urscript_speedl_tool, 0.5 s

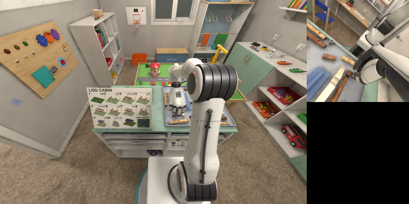R 181 619 464, 1 100 1, 8 1 -100, 8, tips 21 52 177, 34 81 178, 9 81 178, -14 57 94, -31 56 85. Base. Head 0 48. Camera 692, 0 74 67, 100 0 0

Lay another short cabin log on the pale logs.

speedl(in_tool([-0.019, 0.007, 0.061, -0.02, -0.02, 0.00]), a=5)
rq_move(240)
set_thumb([0.000, 0.000, 0.000])
set_index([0.000, 0.000, 0.000])
set_middle([0.000, 0.000, 0.000])
set_ring([0.000, 0.000, 0.000])
set_little([0.000, 0.000, 0.000])
set_base([0.000, 0.000, 0.000])
set_head([0.00, 0.00])
